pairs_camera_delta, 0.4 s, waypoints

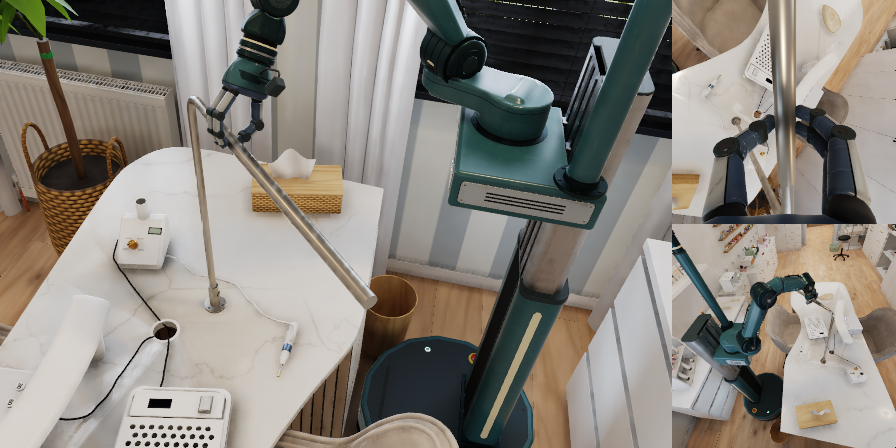R -165 -132 940, -32 92 20, -71 -9 -70, 15, tips 0 -14 121, 10 16 123, -10 15 123. Camera 1862, 6 -74 -67

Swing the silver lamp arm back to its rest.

position x=-10 y=+2 z=-5 rotation rx=-0.1 ry=+2.6 rz=+2.5 grip=-15 thumb thumb_x=+0 thumb_y=+12 thumb_z=-5 index index_x=+0 index_y=-11 index_z=-4 middle middle_x=+0 middle_y=-9 middle_z=-3
